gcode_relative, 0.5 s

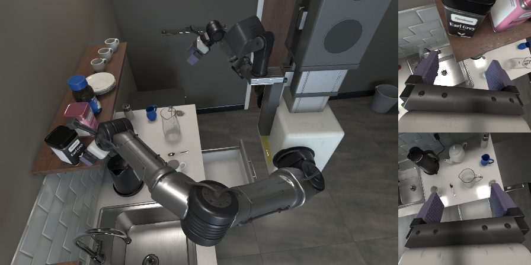R 386 -491 1497, 71 0 -70, 0 -100 0, 90. L 681 132 1543, 65 -27 -71, -38 -93 1, 90. Base. Camera 327 599 2120, 3 -67 -74, -100 1 -5

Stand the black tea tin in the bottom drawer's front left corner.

T1 G91 G1 X1.6 Y-6.5 Z-8.9 A0.3 B-1.8 C-0.5 S90.0
T2 G91 G1 X11.8 Y8.8 Z-9.4 A-0.4 B-2.2 C-0.9 S90.0
